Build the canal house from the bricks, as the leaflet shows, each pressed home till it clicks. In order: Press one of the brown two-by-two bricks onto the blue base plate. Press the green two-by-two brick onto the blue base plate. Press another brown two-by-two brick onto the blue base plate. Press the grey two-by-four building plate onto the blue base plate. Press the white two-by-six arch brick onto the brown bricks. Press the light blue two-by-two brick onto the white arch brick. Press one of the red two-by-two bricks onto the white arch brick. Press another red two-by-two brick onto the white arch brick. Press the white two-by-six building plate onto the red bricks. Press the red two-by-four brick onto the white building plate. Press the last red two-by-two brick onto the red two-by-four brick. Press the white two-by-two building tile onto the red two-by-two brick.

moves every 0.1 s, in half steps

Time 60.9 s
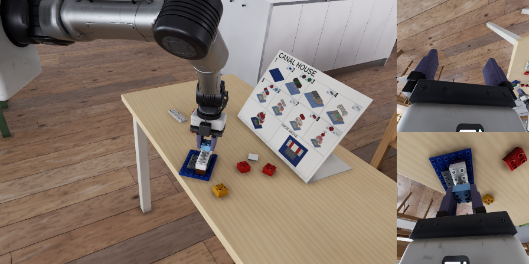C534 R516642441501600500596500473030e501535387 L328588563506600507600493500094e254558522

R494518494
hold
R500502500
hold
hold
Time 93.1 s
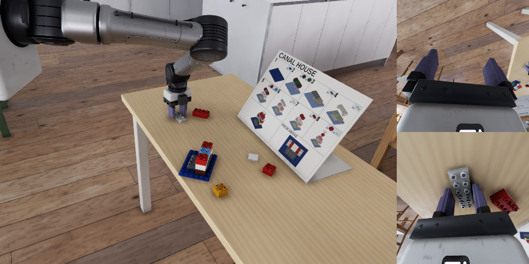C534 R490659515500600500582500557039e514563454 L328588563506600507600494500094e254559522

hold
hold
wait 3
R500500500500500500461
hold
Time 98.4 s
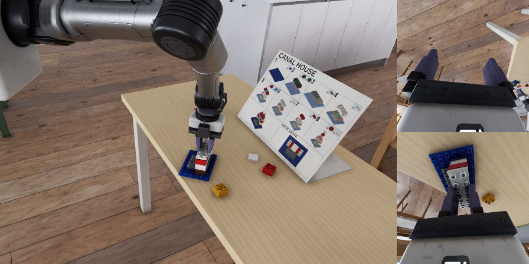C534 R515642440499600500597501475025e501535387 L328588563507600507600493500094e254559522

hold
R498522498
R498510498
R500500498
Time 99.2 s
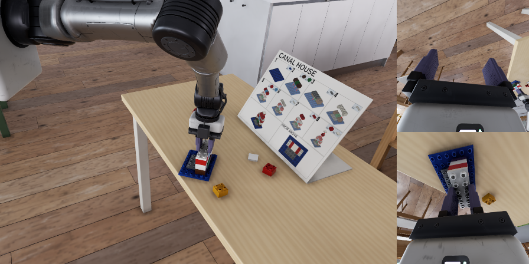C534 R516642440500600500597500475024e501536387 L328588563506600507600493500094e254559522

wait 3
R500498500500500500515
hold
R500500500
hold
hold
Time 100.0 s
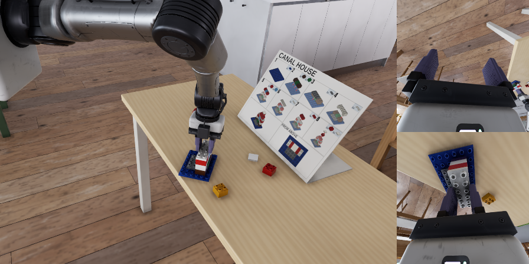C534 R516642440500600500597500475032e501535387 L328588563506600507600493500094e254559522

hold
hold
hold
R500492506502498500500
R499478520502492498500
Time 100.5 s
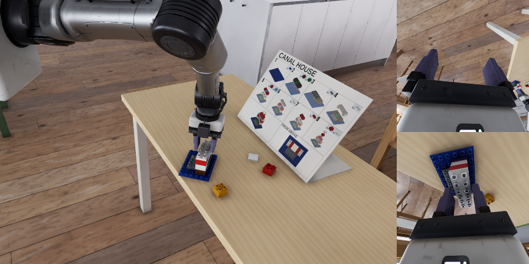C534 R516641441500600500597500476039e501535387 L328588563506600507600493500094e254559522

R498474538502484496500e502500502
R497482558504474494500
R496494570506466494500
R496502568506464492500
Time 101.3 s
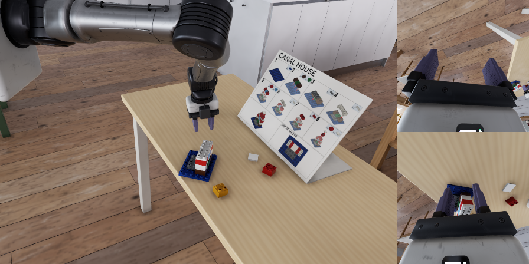C534 R514639466510599508597489521039e508540399 L327588563506600507600494500094e254559522

R497506556503464490500
R497506556503466490500
R497506556501466488500
R497508556501466488500
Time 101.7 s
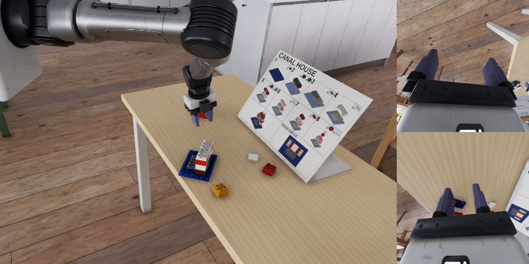C534 R514641478515598513587481545039e512543408 L328588563506600507600494500094e254559522

R497506556501466488500
R497506556501466488500
R497506556501466486500
R497506556501466486500
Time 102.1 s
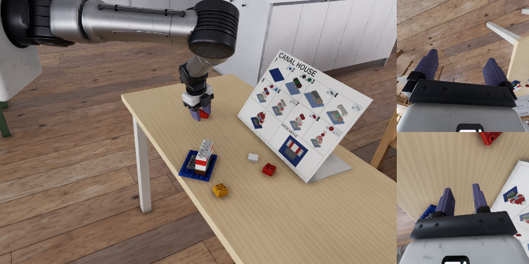C534 R513642490520596518571473565039e514546417 L328588563506600507600494500094e254559522

R497506558499466486500
R497506560499466486500
R497508562499468486500
R495510564497468484500
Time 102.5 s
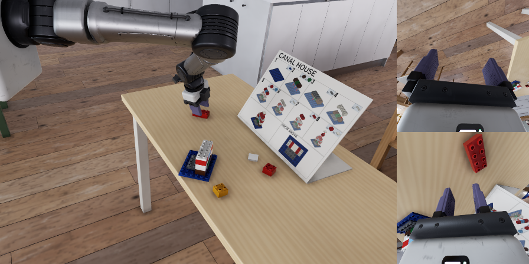C534 R513644503525594523550467581039e516551427 L328588563506600507600494500094e254559522

R495510564497468484500
R495512560497472486500
R499516552499476488500
R498522538499482490500
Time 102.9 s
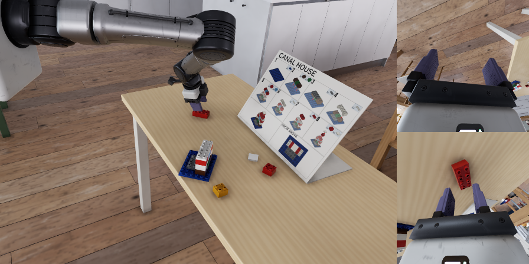C534 R512647515529592527529465589039e516556438 L328588563506600507600494500094e254559522

R497520522500488494500
R499512510
hold
hold
hold
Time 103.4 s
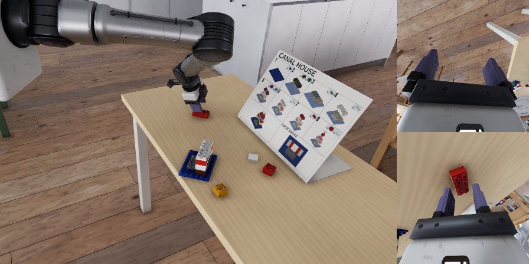C534 R512649517530591527525465590039e516558441 L328588563506600507600493500094e254559522

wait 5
R502498500
hold
hold
hold
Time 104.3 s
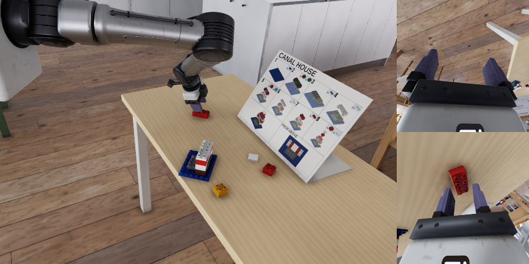C534 R512649517530591527526465590039e516558441 L328588563506600507600493500094e254559522

R502506502492500506500
R504510502485500515500
R504512504481500521500e499500522
R504512504479502523500
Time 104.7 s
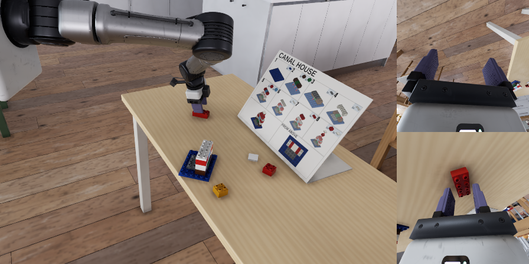C534 R513651518521596519528475593039e516558444 L328588563506600507600493500094e254559522

R504510506479502523500
R502512504479500523500
R502510502483500519500
R502508502487500515500
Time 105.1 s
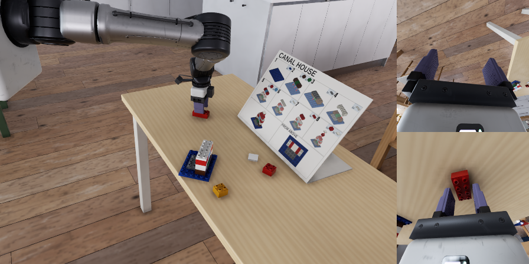C534 R514653518505600505532494595039e515560449 L328588563506600507600494500094e254559522

R502510500491500511500
R502512500494500506500
R500510500
hold
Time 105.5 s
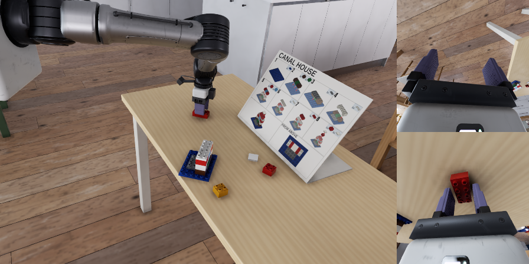C534 R514655519500600500532500595039e514561452 L328588563506600507600494500094e254559522

R500500500
hold
hold
hold
hold
R500500500500500500461
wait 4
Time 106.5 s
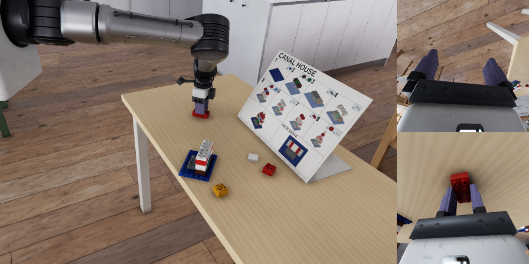C534 R514655519500600500532500595026e514561452 L328588563506600507600493500094e254559522

hold
hold
hold
R502488492500502500500
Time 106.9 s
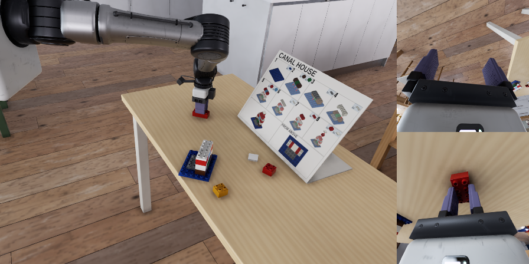C534 R514655518500600500532500595024e514561452 L328588563506600507600493500094e254559522

R501466480500506500500
R502454460500516500500
R503458440500528500500
R502466426498534500500
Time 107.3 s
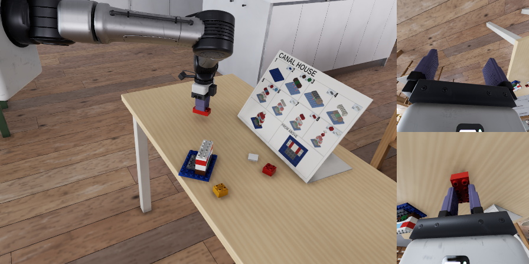C534 R514646509500600501546499589024e516556442 L328588563507600507600493500094e254559522

R502474424498538500500
R502478430500538502500
R502480434500538502500
R500480434500538500500
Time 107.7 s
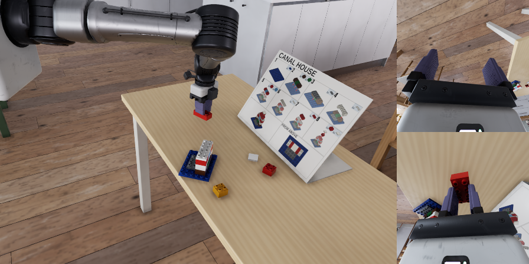C534 R515641494500600500569500573024e516550427 L328588563507600507600493500094e254559522

R501482436500538500500e493482436
R503482438500538500500e489484437
R503482438500538500500e487484439
R501482438498538500500
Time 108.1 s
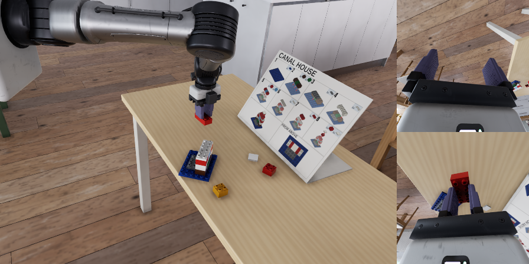C534 R515637480501600500586499551024e513546414 L328588563507600507600493500094e254559522

R501484440500538502500
R501484440500538502500
R503482438500538500500
R503482436500538500500
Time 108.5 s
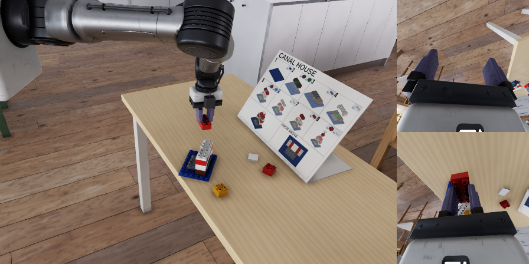C534 R515634467500600500597500524024e509541402 L328588563507600507600493500094e254559522

R503482436500538500500e471482437
R502480434498538500500
R500480432498536500500
R502484430500536500500
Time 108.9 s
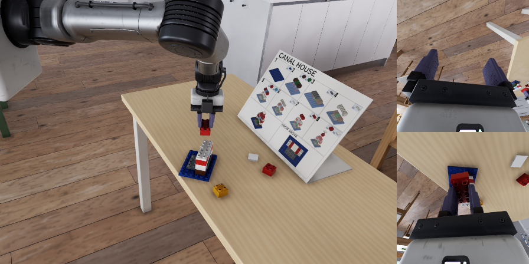C534 R515629453500600500600500497024e502536389 L328588563507600507600493500094e254559522

R502490432500534500500e463482446
R503500438500530500500e467490454
R501514450500524500500e478498471
R500524468500516500500
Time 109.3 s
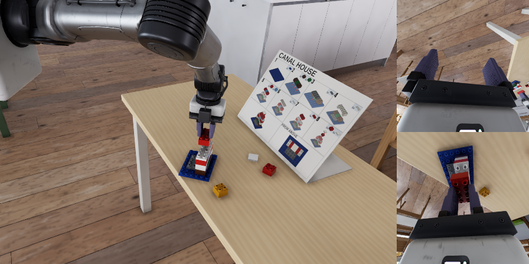C534 R516630442500600500598500478024e496534380 L328588563507600507600493500094e254559522

R501528484
R500522496500502500500
R500510500
hold
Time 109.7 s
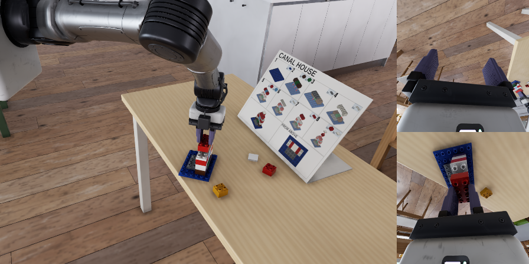C534 R516634440500600500597500475024e496535380 L328588563506600507600493500094e254559522

hold
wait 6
R500502498
R498504496
R498506498
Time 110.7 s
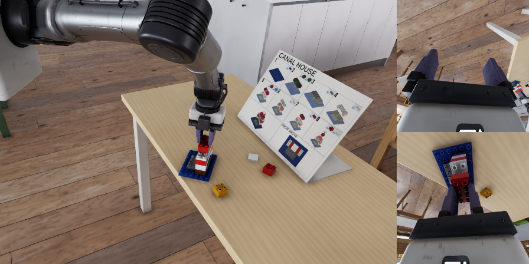C534 R515635439500600500597500475024e496535380 L328588563506600507600493500094e254559522

R500506500
R500506500
R500506500
R500506500
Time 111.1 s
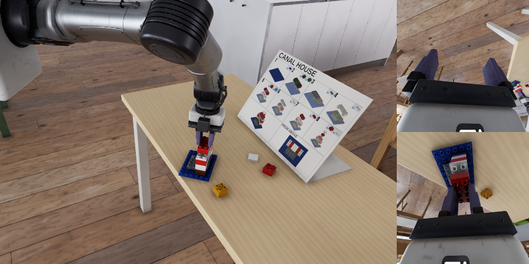C534 R515636439500600500597500475024e497535381 L328588563506600507600493500094e254559522

R500508500
R500510500
R500514500
R498520500
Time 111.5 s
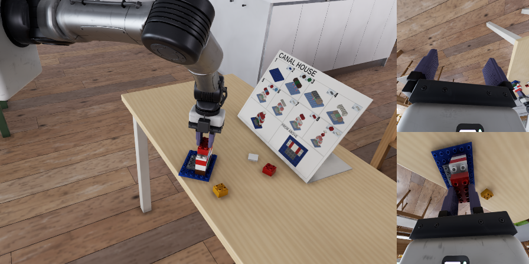C534 R515637439500600500597500475024e497536381 L328588563507600507600493500094e254559522

R498524500
R498522500
hold
R498510500
R500500500e498504496
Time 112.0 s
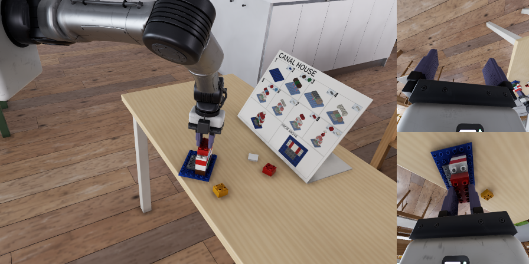C534 R515637439500600500597500475024e497536382 L328589563507600507600493500094e254559522

R500498500
hold
hold
hold
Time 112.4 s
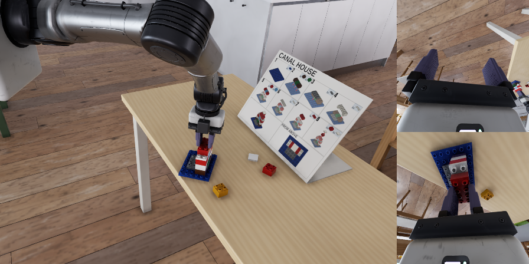C534 R515637439500600500597500475024e497536381 L328588563506600507600493500094e254559522

hold
R500500500500500500522
hold
hold
hold
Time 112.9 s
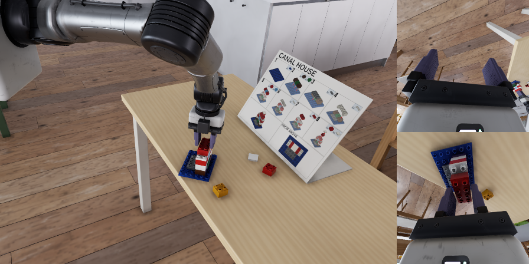C534 R515637439500600500597500475039e497536381 L328588563506600507600493500094e254559522

hold
hold
R502490500500502498500
R504470500500504496500
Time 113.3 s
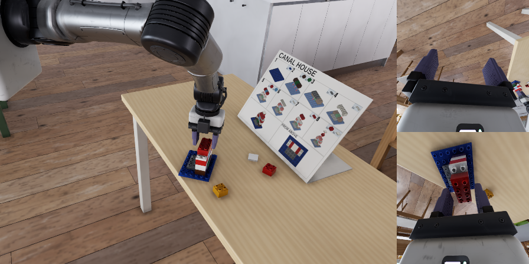C534 R515637439501600500597499474046e497536381 L328588563506600507600493500094e254559522

R520458497500508492500
R552466495499512486500e489492487
R580488496501518482500e500508496
R592512497503522478500e510520507
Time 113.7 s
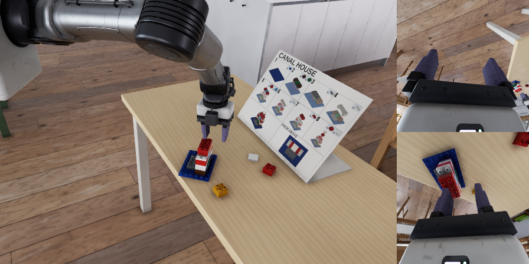C534 R525630438510600499594490466046e495534379 L328588563506600507600493500094e254559522

R592528495505522476500
R590534495505522474500
R588536495507522474500
R590536497507520476500e519542521
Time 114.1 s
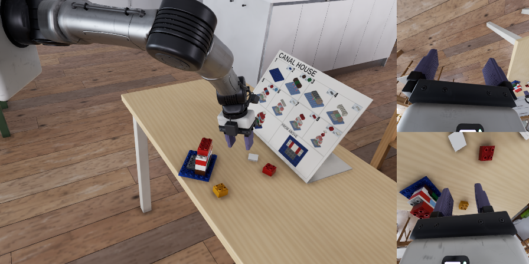C534 R544637437528596500584476451046e499540383 L328588563506600507600493500094e254559522

R586536495507520478500
R576536496507518480500
R560536497505512484500
R542534498503508488500
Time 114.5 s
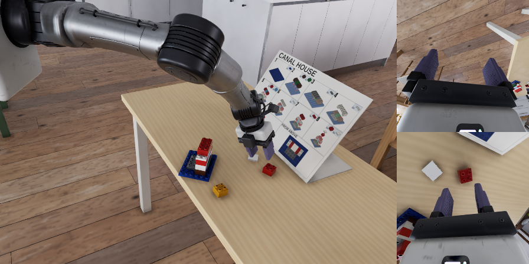C534 R561644436541591500573467440046e503548388 L328588563506600507600493500094e254559522

R524528499502504492500
R508516500502502496500
hold
hold
